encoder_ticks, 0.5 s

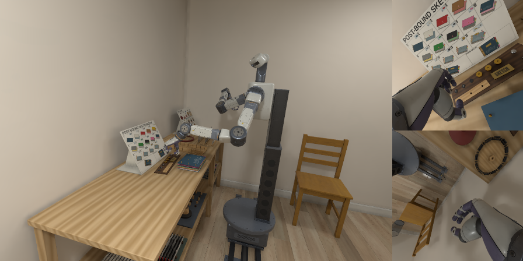R joints 61 3 65 99 84 104 87, 251 -566 335, -94 -3 -35, 34 -25 -91, 13, tips 15 33 124, 24 61 125, 7 61 125, -10 40 66, -21 39 59. L joints 10 47 -5 87 41 -58 10, 553 476 106, -1 0 -100, -99 -13 1, 22, tips 16 -21 106, 17 -72 108, 6 -44 75, -10 -40 66, -21 -39 59. Torso joints 799. Base. Camera 41 1583 590, 29 -93 -25, -95 -31 5
2742,2081,2790,3173,3001,3227,3033,13,15,33,124,24,61,125,7,61,125,-10,40,66,-21,39,59,2158,2584,1987,3041,2518,1388,2166,22,16,-21,106,17,-72,108,6,-44,75,-10,-40,66,-21,-39,59,799,0,0,2048

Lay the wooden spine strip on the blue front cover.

2742,2081,2790,3173,3001,3228,3033,13,15,32,124,24,61,125,7,61,125,-10,40,66,-21,40,59,2195,2536,1955,2945,2485,1450,2142,22,16,-21,106,17,-73,108,6,-44,75,-10,-41,66,-21,-39,59,799,0,0,2048
